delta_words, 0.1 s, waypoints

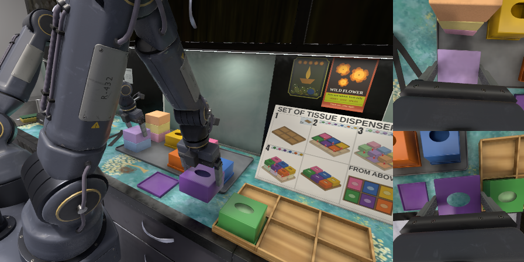R 30 352 549, 17 95 25, 84 -1 -54, 100. L -268 377 946, 17 96 24, 81 0 -58, 91. Base. Camera 462, 1 36 93, 100 -3 0

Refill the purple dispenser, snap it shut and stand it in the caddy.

R away 1 close 14 L right 0 close 6 B500500500
